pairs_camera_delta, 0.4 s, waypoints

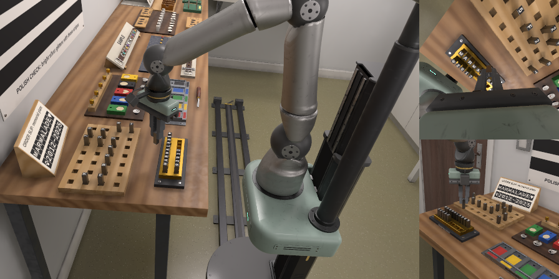R -150 -18 963, -11 79 60, -81 -43 40, 11. Base. Camera 687, 11 -79 -60

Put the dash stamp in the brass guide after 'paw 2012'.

position x=+51 y=+2 z=+10 rotation rx=+3.0 ry=-21.9 rz=-17.4 grip=-11 | base forward=+0 left=+0 turn_left=+0.0
